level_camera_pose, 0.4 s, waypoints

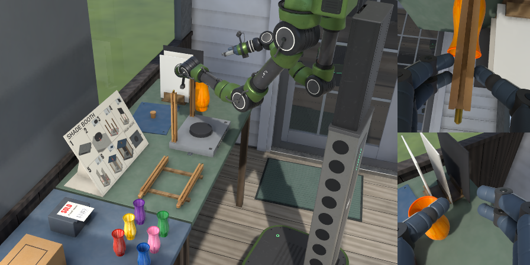R 160 975 2259, -58 47 66, 74 -4 68, 32, tips 0 -25 146, 12 23 146, -12 23 147. L -19 1047 2115, 31 62 72, -93 4 37, 22, tips 0 20 145, 12 -19 146, -12 -19 146. Base. Camera 2123, 1 54 84, 100 -1 0
R540744815442547566574496568032t500500500i500500500m500500500 L495762779531562572407504537022t500500500i500500500m500500500 B500500500

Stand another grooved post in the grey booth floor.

Rt500500499 L495759766526574562407504535045t500512500i500489500m500489500
